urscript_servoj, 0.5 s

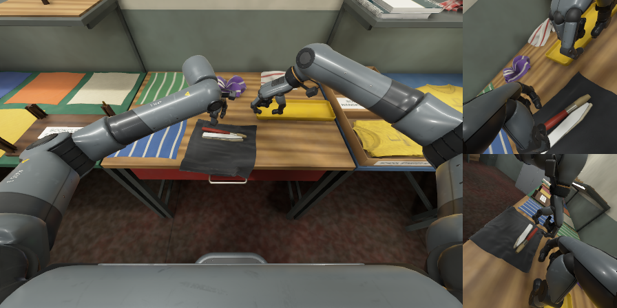R joints 59 57 -52 93 102 -64 -38, 610 -128 869, 0 0 -100, 20 98 0, 19, tips 17 21 107, 26 71 109, 6 44 75, -13 40 66. L joints 55 40 -55 102 49 -82 51, 597 50 843, -21 5 -98, -95 24 22, 16, tips 17 -23 108, 26 -69 109, 6 -44 75, -13 -40 66. Torso joints 561. Base. Head 0 55. Camera 122 0 1304, 57 0 -82, 0 -100 0
servoj([1.0339, 1.0000, -0.9131, 1.6290, 1.7727, -1.1212, -0.6674]) # right
rq_move(203) # right
set_thumb([0.017, 0.021, 0.107]) # right
set_index([0.026, 0.071, 0.109]) # right
set_middle([0.006, 0.044, 0.075]) # right
set_ring([-0.013, 0.040, 0.066]) # right
servoj([0.9644, 0.7042, -0.9648, 1.7833, 0.8608, -1.4290, 0.8949]) # left
rq_move(211) # left
set_thumb([0.017, -0.023, 0.108]) # left
set_index([0.026, -0.069, 0.109]) # left
set_middle([0.006, -0.044, 0.075]) # left
set_ring([-0.013, -0.040, 0.066]) # left
set_torso([0.561])
set_base([0.000, 0.000, 0.0000])
set_head([-0.0009, 0.9592])

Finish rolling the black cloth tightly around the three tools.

rq_move(204) # right
set_middle([0.006, 0.044, 0.074]) # right
servoj([0.9529, 0.8210, -0.9130, 1.8005, 1.0206, -1.2511, 0.4919]) # left
rq_move(207) # left
set_thumb([0.017, -0.022, 0.108]) # left
set_index([0.026, -0.070, 0.109]) # left
set_middle([0.006, -0.044, 0.074]) # left
